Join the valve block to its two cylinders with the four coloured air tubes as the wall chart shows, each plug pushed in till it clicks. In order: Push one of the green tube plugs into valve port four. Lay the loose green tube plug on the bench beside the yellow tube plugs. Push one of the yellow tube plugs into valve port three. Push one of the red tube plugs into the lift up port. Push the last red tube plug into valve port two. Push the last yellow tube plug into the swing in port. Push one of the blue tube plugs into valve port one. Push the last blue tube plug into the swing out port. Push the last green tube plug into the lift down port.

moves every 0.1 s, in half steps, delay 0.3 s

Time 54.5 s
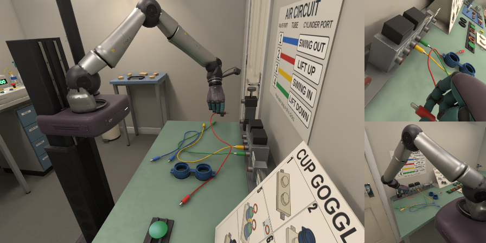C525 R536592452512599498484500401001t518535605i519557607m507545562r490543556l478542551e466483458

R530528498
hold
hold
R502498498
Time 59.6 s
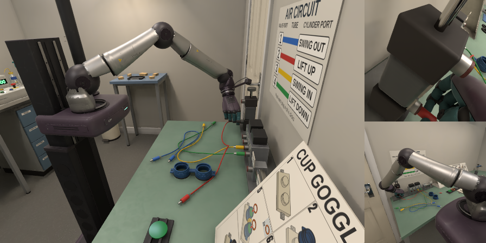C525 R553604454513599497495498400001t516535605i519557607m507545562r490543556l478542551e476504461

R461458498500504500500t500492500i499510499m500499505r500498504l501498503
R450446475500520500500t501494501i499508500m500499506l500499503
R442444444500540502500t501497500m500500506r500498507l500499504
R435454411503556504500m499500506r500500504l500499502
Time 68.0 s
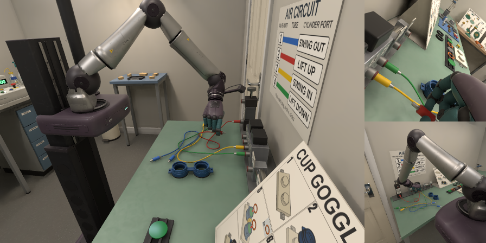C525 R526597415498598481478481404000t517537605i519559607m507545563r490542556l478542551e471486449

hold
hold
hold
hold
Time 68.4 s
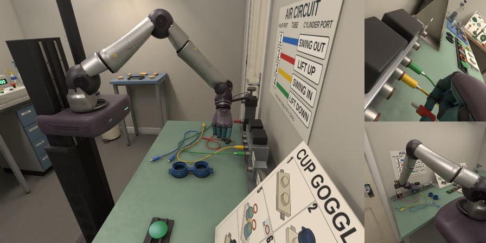C525 R534604412498598481480481404000t517537605i519559607m507545563r490542556l478542551e476494449

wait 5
R509498496500488498500
R521498494499478496500e497496496
R527498492499472496500
R529498492499476496500
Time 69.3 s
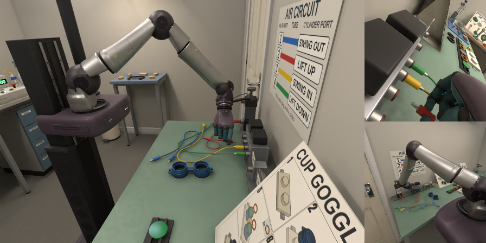C525 R534604412499598481480481404000t517537605i519559607m507545563r490542556l478542551e477495449

R525498493499484496500
R519498494
R515498495
R511498496
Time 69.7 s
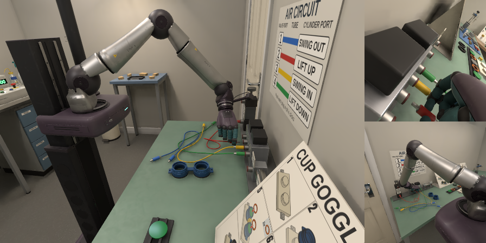C525 R539604411503598480492481402000t517537605i519559607m507545563r490542556l478542551e476494448

R507498496t504514493i503486492r500501499
hold
hold
hold
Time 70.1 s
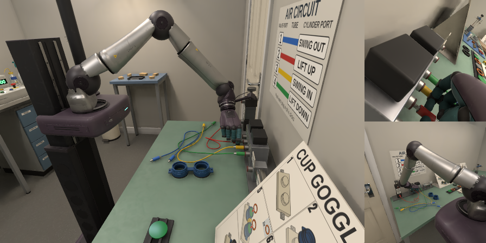C525 R542604411504598480494480402000t517537605i518559607m507545563r490542556l478542551e477495448

R506498499
R512498498
R516498499
R518498498
R518498498
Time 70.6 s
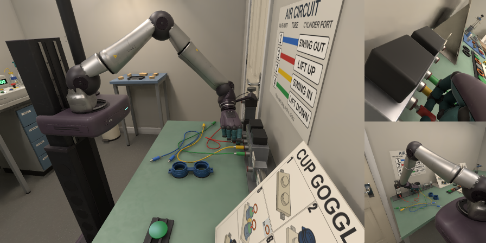C525 R542604411504598480494480402000t517537605i518558607m507545563r490543556l478542551e477495448

R520498498
hold
hold
hold
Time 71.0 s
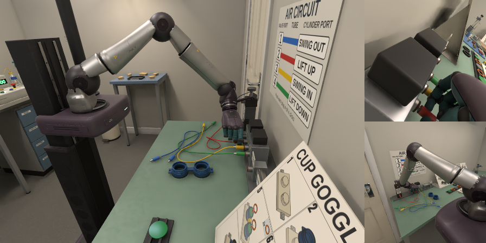C525 R543604410504598480494480402000t516537605i518559607m507545563r490543556l478542551e478497448

hold
R502498500t503507497i502492496
R494496499t501500500i500499500
R492492500t500498500i500502500
R488486500t500496501i499504500
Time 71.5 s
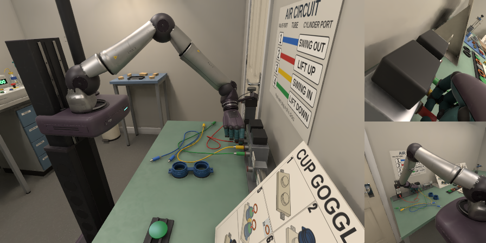C525 R544604410504598480494480402000t516537605i518559607m507545563r490543556l478542551e478497448

R480474502t500494499i499507500m500499503r500499502l500499502
R469460506500496500500t501492500i499507500m500500506r500497503l500499504
R445460521502478502500m500498507r500498506l500499503
R422466538506458501500i500502500m500500506r500499503l501498503e434410516
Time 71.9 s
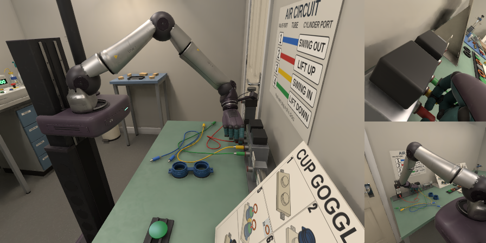C525 R544603411504598480494481402005t516534606i518562607m507545563r490543556l478542551e478496448

R404476562509442502500t500499501m500500505r500500502l501498503e419406525
R403484583509432504500r500501504l501499503e416412529
R415490605509428504500m500500502e419430535
R432496618509428506500l500500502
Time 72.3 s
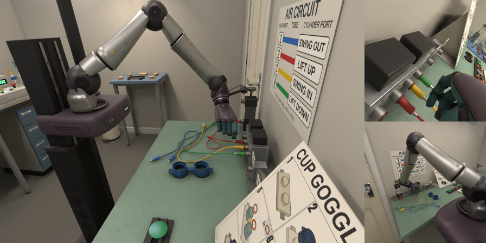C525 R536597414507598482507482402014t517527606i517568608m507543571r490540561l478539555e471487450

R447498629509428506500m500500501r500500502
R458500633507428507500l500500502
R464502636507428507500r500499501
R468506633507428507500
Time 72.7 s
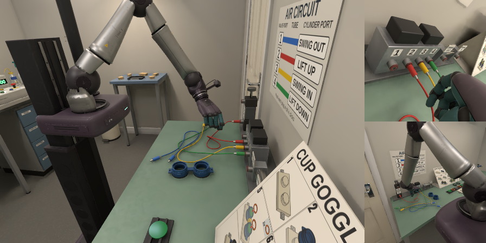C525 R524596431510599490544487411014t517527607i517568608m507543574r490541565l479539558e459474455

R468518623506428509500
R469530608506428509500e487504527
R472544583504428509500e504514522
R477554558504430509500e525520503
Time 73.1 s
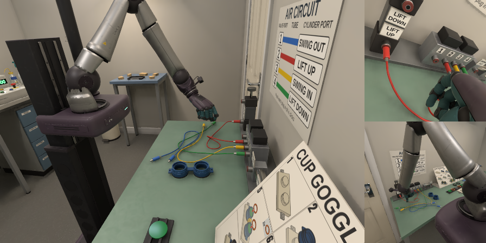C525 R518597452509600497575492434014t517527607i517568608m507544574r490540566l478539560e451470460

R482552534502442510500e540524484
R489544518502458508500
R496528509503474504500
hold
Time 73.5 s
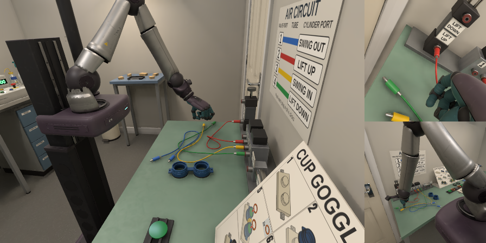C525 R515604466504600501594497467014t517527607i517568608m507544574r490540566l478539560e450472464

hold
R498500498
R498498498500500500500
hold
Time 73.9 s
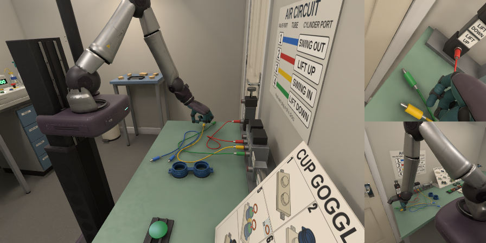C525 R514608468501600502598500481014t517527607i517568608m507544574r490540566l478539560e456474460

R498498498
hold
R498500500
R501508504500498500500e514508491
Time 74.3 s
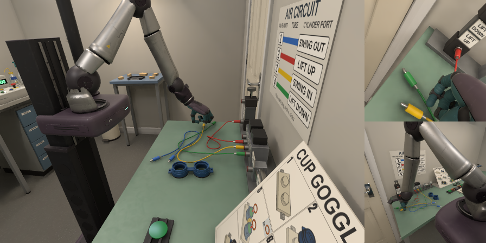C525 R514608468501600503598500482014t517527607i517568608m507544574r490540566l478539560e456474459

R506520509500494500500e529518482
R506530509500494500500e543526471
R506534507500494500500e548530466
R501530504e542528467
R500524500e535524470
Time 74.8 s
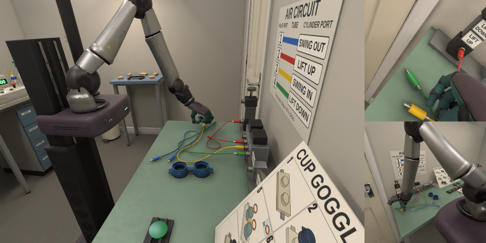C525 R515610469501600502599500483014t517527607i517568608m507544574r490540566l478539560e458475458

R500514500e523516481
Re512510489
hold
hold
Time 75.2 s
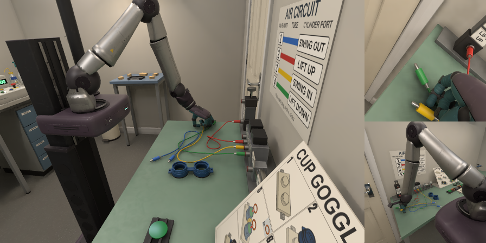C525 R515615469500600502599500485014t517527606i517568607m507544574r490540566l478539560e464479453

Rt501500500
Ri500500501
Rt501505500i500496501
hold
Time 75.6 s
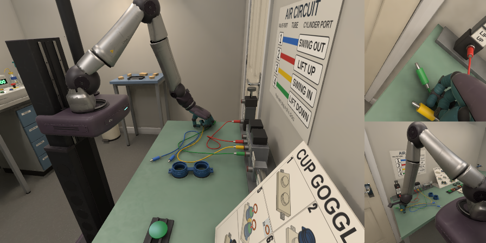C525 R515615469501600502599500485014t517526606i517567607m507544574r490540566l478539560e465480452

R496504499i500496501
Ri500496501
Ri501496501
Rt500501500i501496500
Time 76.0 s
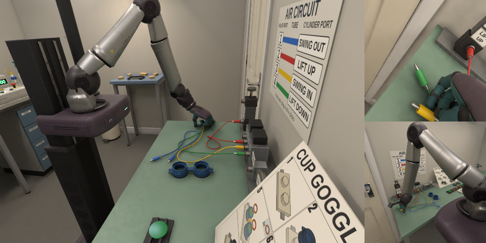C525 R516615469501600502599499485009t518530606i518565607m507544574r490540566l478539560e466480452

Rt500502500i501495500
Rt500503500
Rt500503500i500496500
Rt500503500i500496500
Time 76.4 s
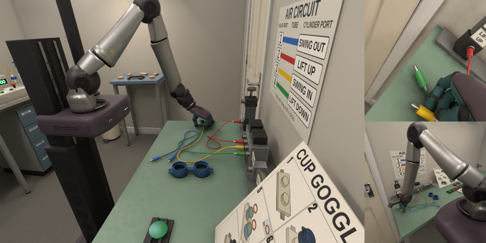C525 R516615469501600502599499485006t518532606i518562607m507544574r490540566l478539560e466480452

Rt500501499i500498499l500500499
Rt501507496i502492496m500500497r500500498l501500498
Rt502513492i503486492r500500497l501500497
R494504499t502515492i503485492m500500497
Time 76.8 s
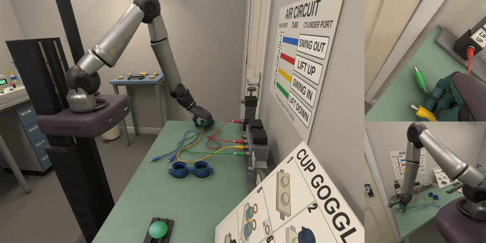C525 R516615470501600502599499485002t518534606i518559608m507544574r490540566l478539560e466480452

R494500499m500500497r500500497l501500497
R493482497500502502500m500500497r500500497
R495458495500510502500m500500497l501501497
R496426482500528500500m500500497r500500497e435446521
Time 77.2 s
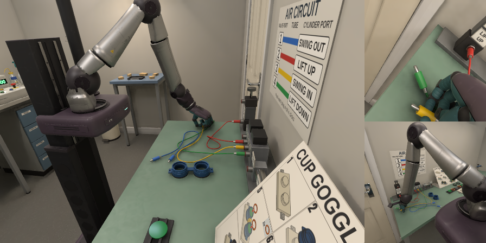C525 R516615470501600502599499485000t518536604i519558606m507544571r490540563l479539557e466480452

R498400468500548498500i503486492m500500497l500500498e418432519
R496382452502562498500m500500497r500501497l500500498
R495374438502570500500
R494376422502574502500m500501497
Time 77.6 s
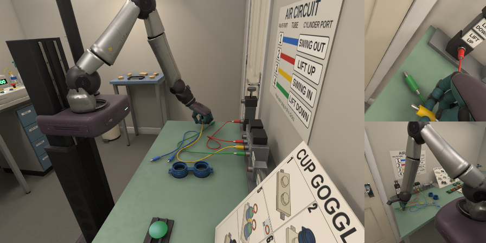C525 R516608468501600502597500478000t518536605i518558607m507544567r490540560l480540554e462476453

R492380410500576502500r499501499l500501499
R491392398501576504500
R491402387501576504500
R493414377500576502500r500501499l500501499
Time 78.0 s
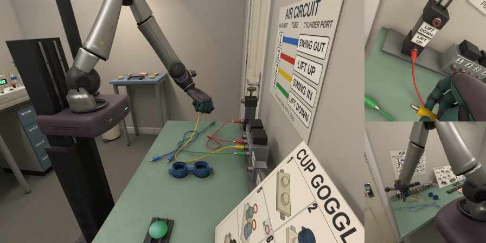C525 R516589459503600502583499444000t518536605i519558607m507544564r491541557l479540552e449465450

R493426367500576502500
R496438360500576500500
R497448356500576500500
R499462353500576500500
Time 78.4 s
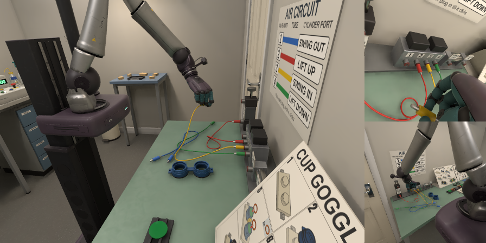C525 R515574441503600502554500416000t518536605i519558607m507545563r490542557l478541551e441458442

R500476351500576500500
R500492349500574500500
R502508349500572500500e558528466
R502520349500554500500e557530458
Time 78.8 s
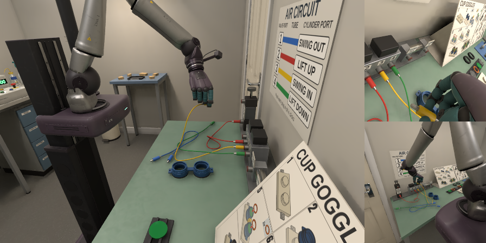C525 R515567419504600501515500401000t518536605i519558607m507545563r490542556l478541551e439457437

R502530351
R499540353498514500500
R498550358
R497564364
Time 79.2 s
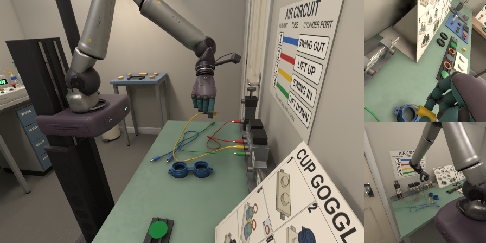C525 R516568396503600500480501402000t518536605i519558607m507545563r490542556l478541551e447460432

R496576370
R494588379
R493596387
R493598397e557566441
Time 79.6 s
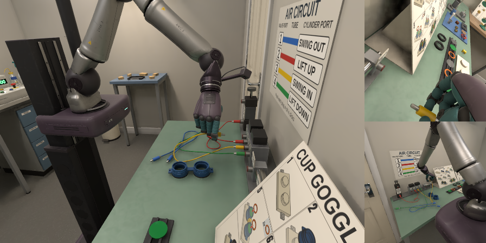C525 R516576374503600499476500403000t518536605i519558607m507545563r490542556l478541551e454465424

R498596409
R508588429
R520576449
R527554470
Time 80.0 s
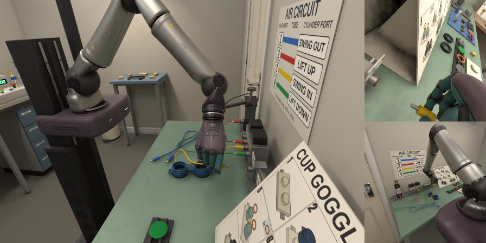C525 R515591356503600499476500403000t518536605i519558607m507545563r490542556l478541551e464474416

R529534484
R521516494
hold
hold
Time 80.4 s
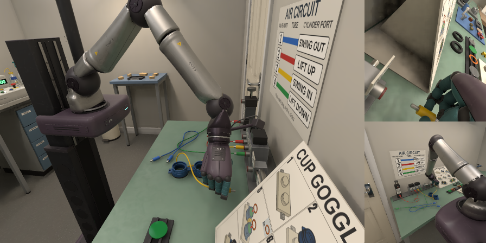C525 R518603348503600499476500403000t518536605i519558607m507545563r490542556l478541551e471484410

R500500500
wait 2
R512500498501498496500
R524500497501496494500
R532500496500496492500
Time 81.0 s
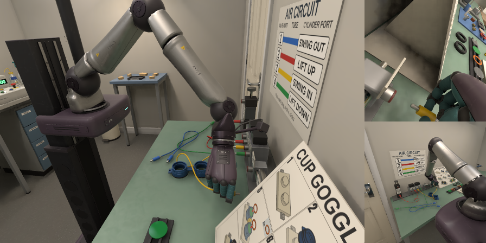C525 R521604348503600499476500403000t518536605i519558607m507545563r490542556l478541551e473487409

R534500495498496492500
R528500496
R520500498
R516498499
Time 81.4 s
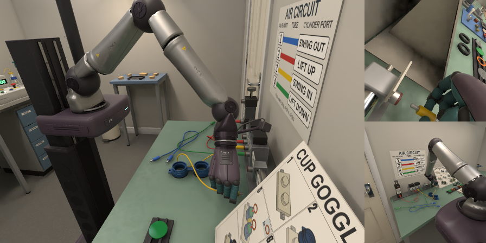C525 R524604347506600499478501403000t518536605i519558607m507545563r490542556l478541551e473488408

R514498499
R514498499
R516498499
R518498500
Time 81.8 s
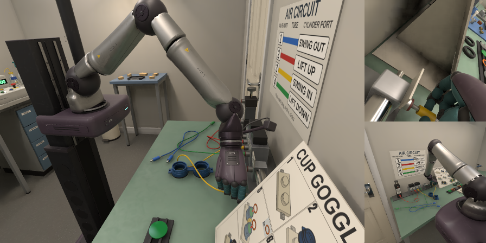C525 R528604347508600499479500402000t518536605i519558607m507545563r490542556l478541551e474490408

R518498500
R521496502
R523496501
hold
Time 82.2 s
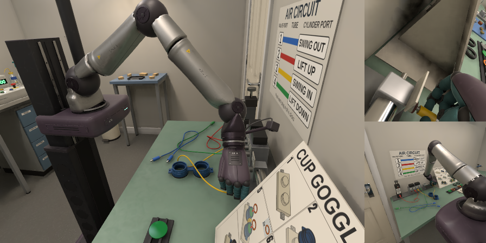C525 R529605346508600499478500402000t517537605i518558607m507545563r490542556l478541551e475491408

hold
hold
hold
R502498502t502507497i502492496
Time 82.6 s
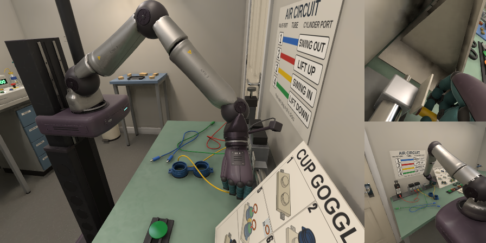C525 R531605346508600499478500402000t516537604i518558607m507545563r490542556l478541551e475492407

R496496499t501500500i500499500
R492494500t500498501i500502500
R490488500t500496501i499503500
R480472504t500494499i499508499m500499503r500499502l500499501
R467456509500504500500t500491500i499508499m500499506r500497503l501497503
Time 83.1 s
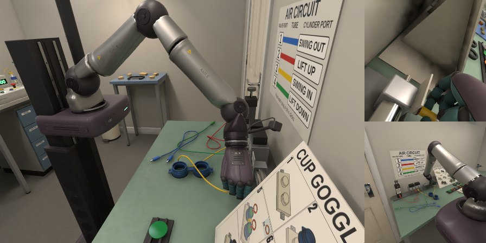C525 R531604346508600499478500402001t516536605i518560608m507545563r490542556l478541551e475492408

R442446524500524502500t500494501i499506500r500499506l500498505e469450517
R416448539500546502500t501496502i500501501m500500506r500499504e468448525
R399454563500564502500t501499501m499500506r500500503l500500503
R390462582503572504500i500499500r500500502
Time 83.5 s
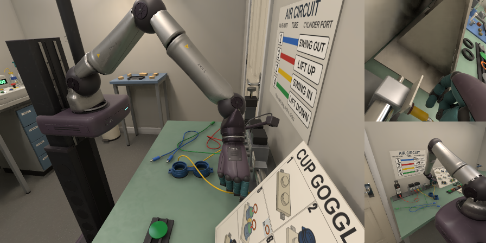C525 R528600347508600498478500403012t516528605i517568607m507544567r490540559l479539553e473488409

R394474601503576504500r500500502l501500502
R401482614503578504500m500500501r500500502
R409490625503578504500r500500502l501500502
R416494629503578504500r500500502l500500502
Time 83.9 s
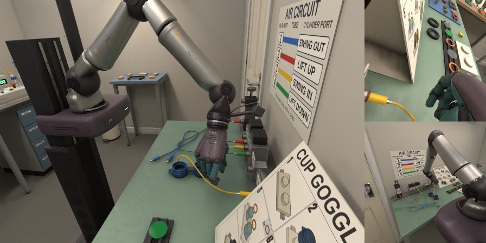C525 R513593357507600497448501415014t517526606i517568608m506543573r490540563l478539557e468480414

R418498631503578504500r500500502e488484531
R419500633503578504500e487484525
R419506633505578503500
R420512630505578503500e490490531
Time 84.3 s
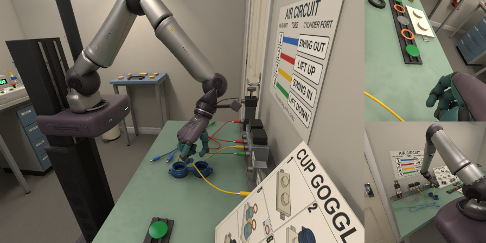C525 R501592373505600495421501439014t517526606i517568608m506543574r490540565l479539559e465475422

R426532617505578503500e505506546
R433550601505578503500e522524559
R447566572504578501500e539544553
R462572546504576501500e547554539
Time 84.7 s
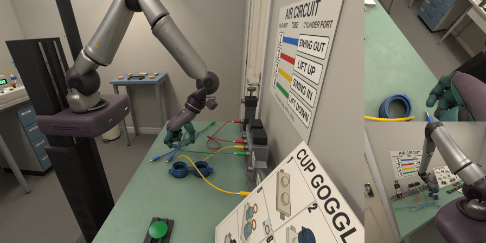C525 R487593396502600495402501481014t517526606i517568608m506543574r490540566l479539560e463472426

R476564521502562500500e546556527
R487552505502546500500e539550521
R491534498502528500500e525534513
hold
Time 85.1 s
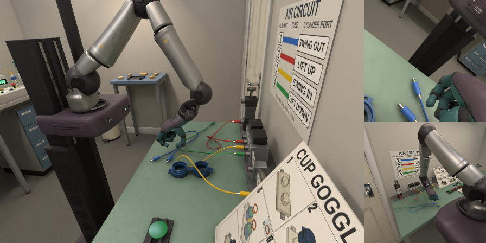C525 R480602408499600497402500522014t517526606i517568608m506543574r490540566l479539560e467477434

R498506498
hold
hold
hold
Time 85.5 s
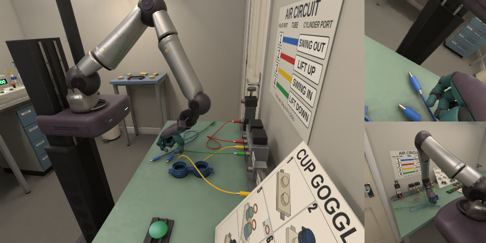C525 R478608408499600498407499537014t517526606i517568608m506543574r490540566l479539560e472484437

R494510493500492498500e507510515
R489520488500484498500e512522528
R487532486498480498500
R487536488498480500500
R492532491
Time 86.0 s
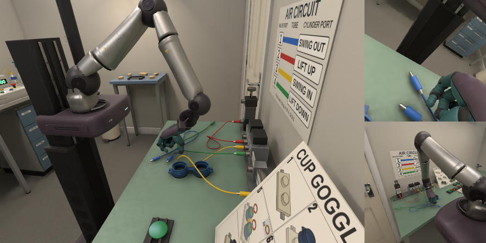C525 R478609408499600498407500536014t517526606i517568608m506543574r490540566l479539560e472484437

R494526493500492500500
hold
hold
R498504498
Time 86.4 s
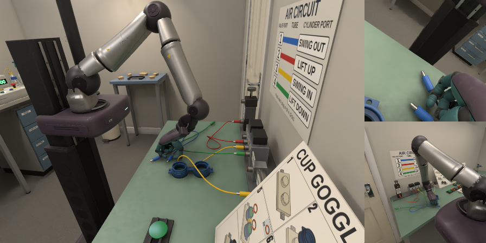C525 R477614406499600497404500527014t517526606i517568608m506543574r490540566l479539560e475489441

hold
Rt500500501
hold
R498504498500502498500t500505501i500496502
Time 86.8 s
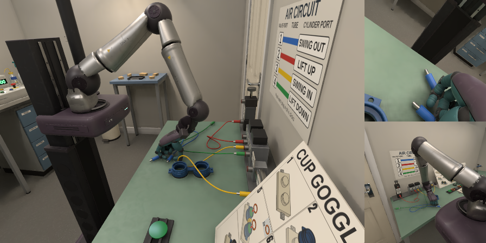C525 R477615406499600497403500526014t517526606i517567607m506543574r490540566l479539560e476490441

R498504498500518500500i500496501
R498502498500536500500
R500504498500544500500i501496501e511512482
R500504498502542500500i501496501e511516494
